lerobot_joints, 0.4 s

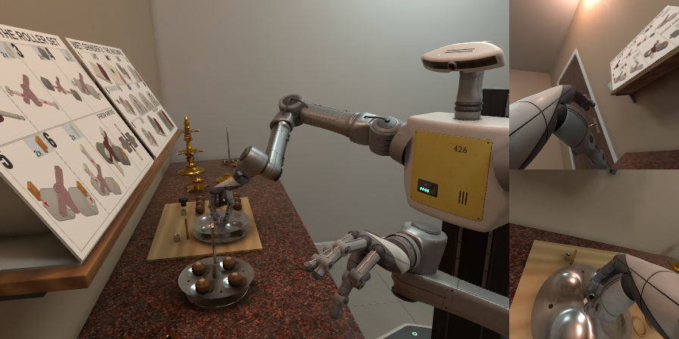R joints 73 93 -95 123 44 -67 124, 590 -496 70, 15 9 -98, 55 -84 0, 18, tips 15 32 134, 26 67 136, 7 66 135, -11 44 64. L joints 41 47 -48 115 -33 -71 94, 722 212 237, 89 2 -46, -44 -23 -87, 104, tips 9 10 133, 25 -111 135, 7 -113 136, -11 -44 71. Torso joints 579. Base. Camera 1027 575 558, -46 -85 -27, -87 49 -5
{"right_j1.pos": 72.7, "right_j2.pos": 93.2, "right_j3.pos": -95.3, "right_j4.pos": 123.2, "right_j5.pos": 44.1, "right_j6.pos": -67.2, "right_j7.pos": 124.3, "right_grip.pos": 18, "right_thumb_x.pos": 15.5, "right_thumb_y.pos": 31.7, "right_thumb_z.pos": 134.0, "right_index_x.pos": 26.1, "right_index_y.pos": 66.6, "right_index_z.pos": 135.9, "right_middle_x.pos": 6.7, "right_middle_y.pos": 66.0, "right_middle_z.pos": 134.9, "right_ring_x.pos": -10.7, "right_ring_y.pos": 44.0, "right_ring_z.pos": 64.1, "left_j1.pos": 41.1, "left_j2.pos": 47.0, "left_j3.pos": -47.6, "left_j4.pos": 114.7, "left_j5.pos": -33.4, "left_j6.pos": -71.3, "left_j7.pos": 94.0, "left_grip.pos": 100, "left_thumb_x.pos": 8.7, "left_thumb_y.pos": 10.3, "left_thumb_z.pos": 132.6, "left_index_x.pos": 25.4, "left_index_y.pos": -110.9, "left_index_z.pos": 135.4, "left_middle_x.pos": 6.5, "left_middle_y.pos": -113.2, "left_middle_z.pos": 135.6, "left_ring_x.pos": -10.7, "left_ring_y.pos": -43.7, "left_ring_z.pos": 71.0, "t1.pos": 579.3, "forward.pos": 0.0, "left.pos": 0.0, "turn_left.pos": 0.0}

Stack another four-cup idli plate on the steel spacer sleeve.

{"right_j1.pos": 81.4, "right_j2.pos": 96.0, "right_j3.pos": -92.6, "right_j4.pos": 124.9, "right_j5.pos": 54.0, "right_j6.pos": -71.5, "right_j7.pos": 116.2, "right_grip.pos": 3, "right_thumb_x.pos": 16.5, "right_thumb_y.pos": 48.8, "right_thumb_z.pos": 128.0, "right_index_x.pos": 24.7, "right_index_y.pos": 58.2, "right_index_z.pos": 133.5, "right_middle_x.pos": 6.7, "right_middle_y.pos": 59.1, "right_middle_z.pos": 131.9, "right_ring_x.pos": -10.8, "right_ring_y.pos": 45.8, "right_ring_z.pos": 60.2, "left_j1.pos": 41.2, "left_j2.pos": 47.1, "left_j3.pos": -47.5, "left_j4.pos": 114.8, "left_j5.pos": -33.2, "left_j6.pos": -71.3, "left_j7.pos": 93.9, "left_grip.pos": 100, "left_thumb_x.pos": 8.6, "left_thumb_y.pos": 10.3, "left_thumb_z.pos": 133.1, "left_index_x.pos": 26.1, "left_index_y.pos": -112.8, "left_index_z.pos": 134.6, "left_middle_x.pos": 6.1, "left_middle_y.pos": -112.7, "left_middle_z.pos": 135.8, "left_ring_x.pos": -10.7, "left_ring_y.pos": -43.6, "left_ring_z.pos": 70.8, "t1.pos": 577.9, "forward.pos": 0.0, "left.pos": -0.1, "turn_left.pos": 0.0}
